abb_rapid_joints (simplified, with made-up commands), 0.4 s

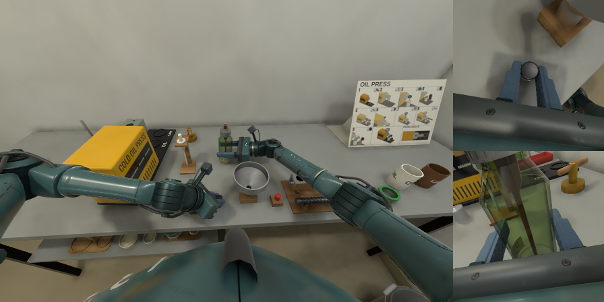R joints 54 14 -63 50 -41 52 -96, 586 53 61, 11 98 -17, 99 -11 0, 57. L joints 71 45 -102 132 -149 57 57, 370 47 32, 43 -44 -79, -72 -70 0, 22. Torso joints 376. Base. Head 3 43. Camera 111 5 490, 73 4 -68, 6 -100 0
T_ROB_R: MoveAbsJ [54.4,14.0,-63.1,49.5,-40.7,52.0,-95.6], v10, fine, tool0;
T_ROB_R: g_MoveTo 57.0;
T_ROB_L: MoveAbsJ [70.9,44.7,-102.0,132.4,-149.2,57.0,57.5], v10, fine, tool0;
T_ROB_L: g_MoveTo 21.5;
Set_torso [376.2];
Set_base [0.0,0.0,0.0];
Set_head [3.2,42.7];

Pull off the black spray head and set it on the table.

T_ROB_R: MoveAbsJ [54.1,13.5,-63.3,48.2,-41.0,52.2,-96.4], v20, fine, tool0;
T_ROB_R: g_MoveTo 47.1;
T_ROB_L: MoveAbsJ [68.6,44.4,-102.5,130.5,-151.6,55.7,57.5], v40, fine, tool0;
T_ROB_L: g_MoveTo 0.2;
